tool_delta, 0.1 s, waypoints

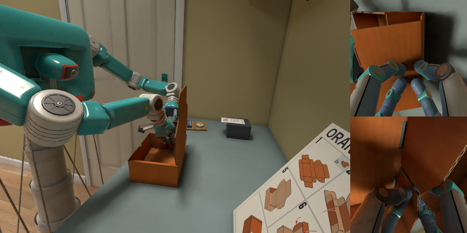R -8 326 683, 34 84 42, 61 -54 58, 2, tips 0 -3 120, 16 0 121, 0 12 123, -7 0 120. L -20 287 752, -8 61 -79, -59 61 53, 18, tips 0 19 126, 14 0 123, 0 -12 123, -14 0 124. Base. Camera 373, 1 30 95, 100 -2 0

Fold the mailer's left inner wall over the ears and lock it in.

R500496505500502502498t500521483i469500477m499465471r529500475 L501498499500500500498t500497498i501500501m500500500r500500500 B500500500
